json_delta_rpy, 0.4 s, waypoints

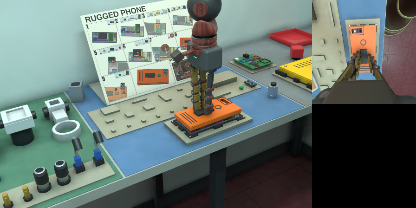R 379 372 61, 1 -1 -100, -99 -12 0, 23. Camera -375 778 545, 83 -29 -48, -36 -93 -6

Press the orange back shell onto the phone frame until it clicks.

{"arm": {"position": {"x": -0.3, "y": -0.2, "z": -3.6}, "rotation": {"roll": -0.1, "pitch": 0.1, "yaw": -0.5}, "grip": 0.13}}
